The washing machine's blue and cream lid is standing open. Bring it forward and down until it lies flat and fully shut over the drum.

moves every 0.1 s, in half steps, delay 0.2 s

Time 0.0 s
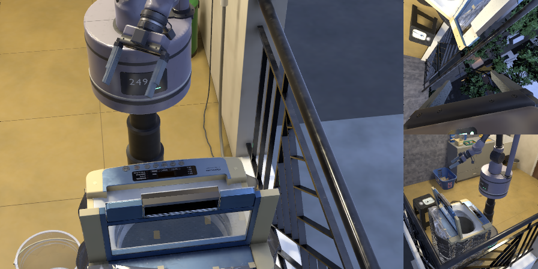C545 R459771563467560427590496456110e460682673

hold
R510508499503502495500
R526520499507506488500
R541534497511510481500
R554544495514512473500
R561550495516514470500
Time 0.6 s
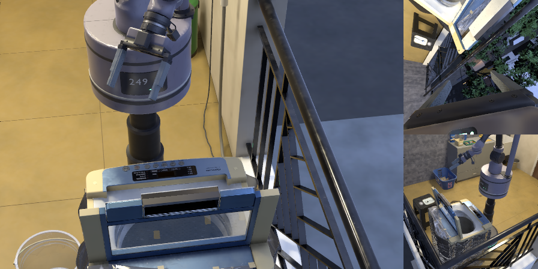C545 R466777562470568433586489451110e462683669

R563550496516514470500
R563550496515512467500
R564548494513510466500
R565550492513510466500
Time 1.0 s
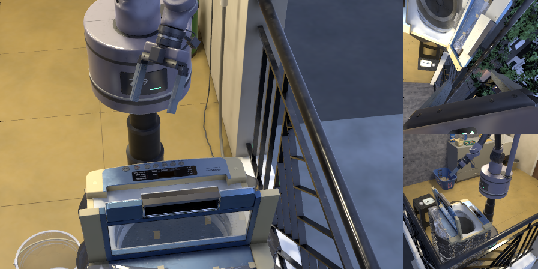C545 R479788561481580443576475440110e467686660

R565552492512510465500
R566552491510512464500
R566552491510512464500
R569556490507512465500
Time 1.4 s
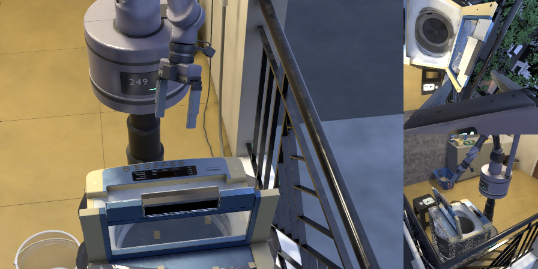C545 R494799559498587451562463431110e470690651

R571558487506514466500
R573562483506518466500
R575568480505520468500
R574572477502520469500
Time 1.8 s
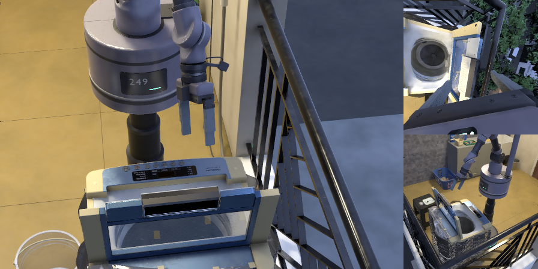C545 R510812555513588454542453422110e476696641

R572576473500518472500
R567580470498516476500
R561582464498512480500
R550578463496508484500
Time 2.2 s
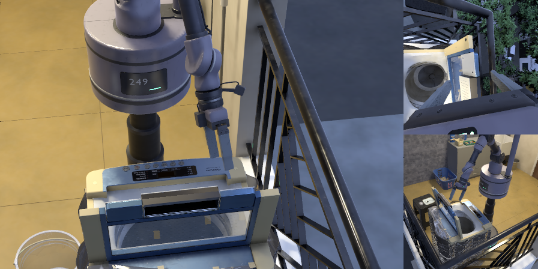C545 R524829548523585453521448417110e484709628

R538570464496506488500
R523556469495504492500
R513542475496502495500
R505524484
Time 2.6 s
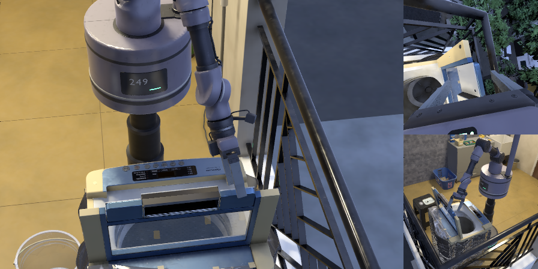C545 R532843540527582450514445418110e490723619

hold
R498500499498500499500
hold
R500500500500500500460
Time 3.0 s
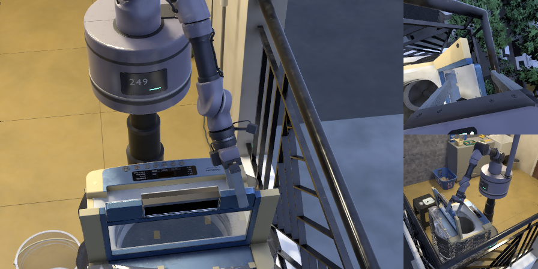C545 R532845539527582449514444418110e491727618

R501500498500500500460
R499496497498500499460
R498494503
R497496512500500500460
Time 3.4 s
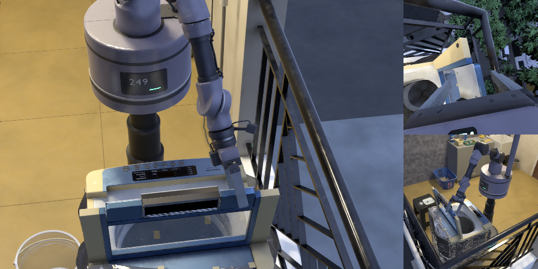C545 R532845539528581448513444419091e491727618

R496498526500500500476
R493500543501500498500
R490504559501498498500
R488506574502498497500
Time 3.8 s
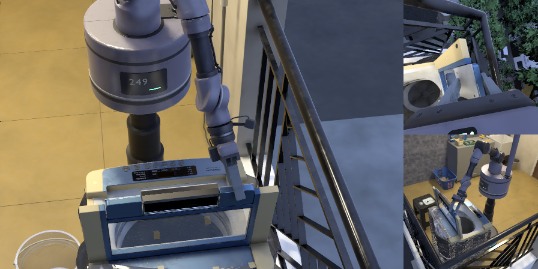C545 R531843544528580448513443419057e490723620

R486510590500498496500
R483516602500496496500
R483518606499496495500
R483520606497496493500
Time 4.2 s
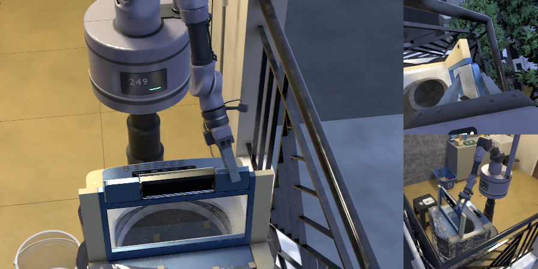C545 R528844562532579447513441420056e491717625

R484532605497496493500
R485544596500496493500
R485556591503496495500
R487564588504494498500
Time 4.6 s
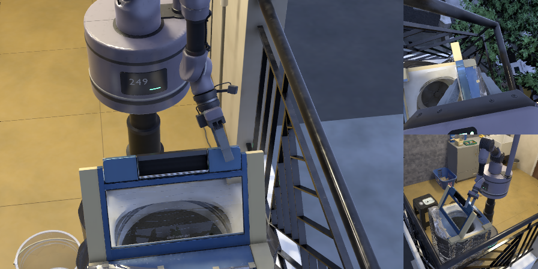C545 R525851585537576446512439422057e496720626

R486572582504496498500
R486578578505496496500
R488586567507496497500
R489592557
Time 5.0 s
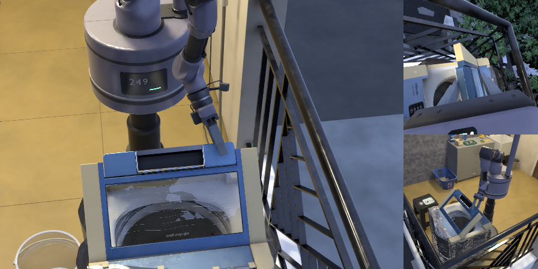C545 R522867603541576449512440421057e507738622

R492596549503500502500
R492598544504502505500
R493592535503504507500
R494584526504504509500
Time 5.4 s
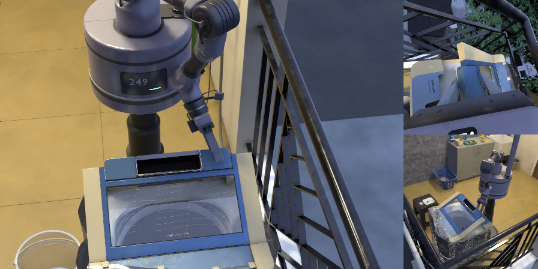C545 R520891615539578451513443419057e516763624

R495572520504506509500
R495560513502506508500
R496546507502506508500
R498536503503506507500
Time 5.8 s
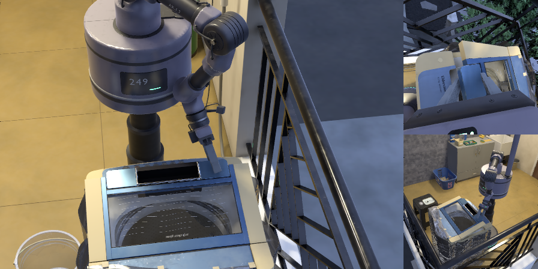C545 R519907619532581451513444418057e522778631

R497522510502504504500
R496510523
R497496524
R496484519
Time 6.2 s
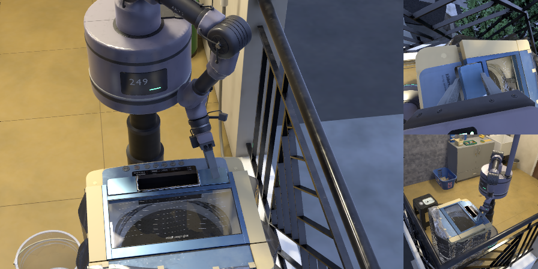C545 R519911621529582451513446417056e525783636

R499480502
R504478481
R505484468
R507494457
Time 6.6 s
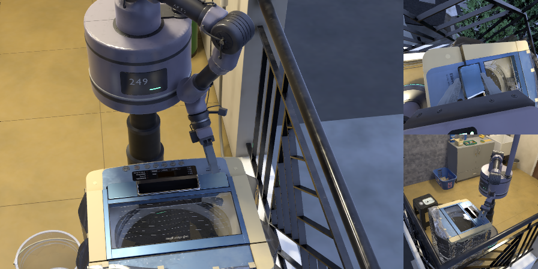C545 R519907621529582451513446417056e526779636

R506510459
R505522473
R505528484
R502530492
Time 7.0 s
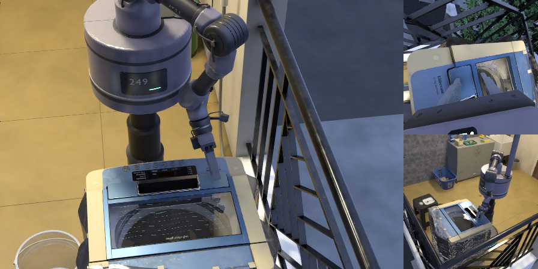C545 R520909614529582451513446417056e521778629

R501526494
R501518494
R501502498500500500500
hold
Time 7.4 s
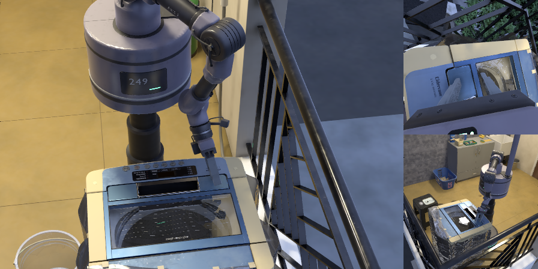C545 R520912613529583452513447416056e520780629

hold
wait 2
R499478502
R497450501500500500540
R500426500500500500540
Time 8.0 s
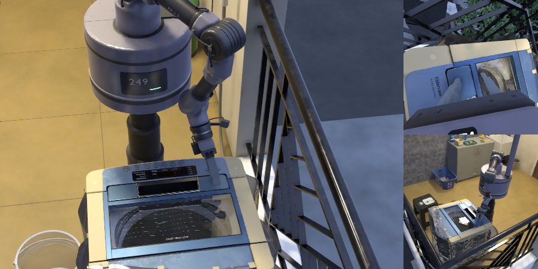C545 R520911613529583452513447416056e520779629

R500412500500500500540
R501408498500500500540
R501412498500500500522
R500426500
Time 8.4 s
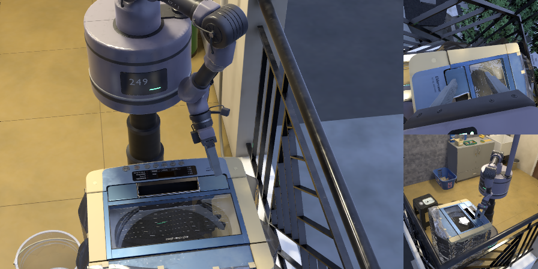C545 R520892614529583452513447416096e520760628

R500446500
R501470498
hold
hold
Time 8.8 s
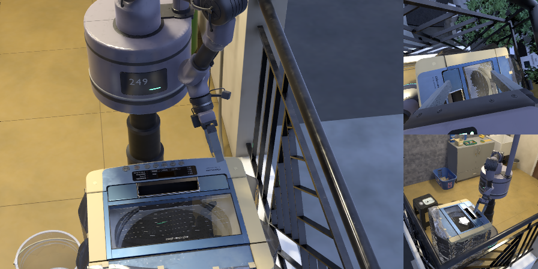C545 R519880614529583452513447416110e518748629

hold
hold
hold
hold
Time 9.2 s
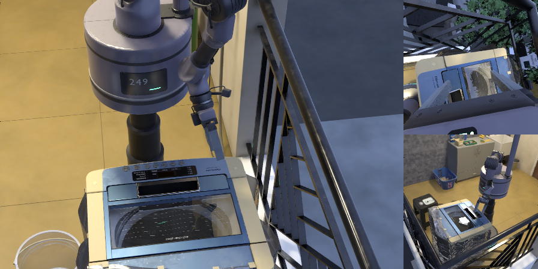C545 R519880614529583452513447416110e518748629

hold
hold
hold
hold
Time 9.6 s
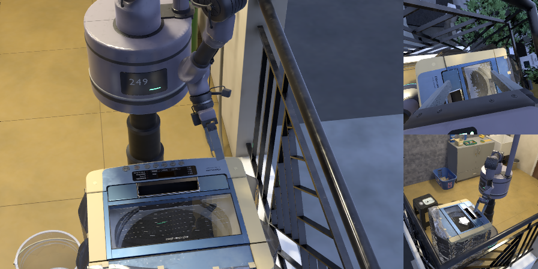C545 R519880614529583452513447416110e518748629

hold
hold
hold
hold
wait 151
done
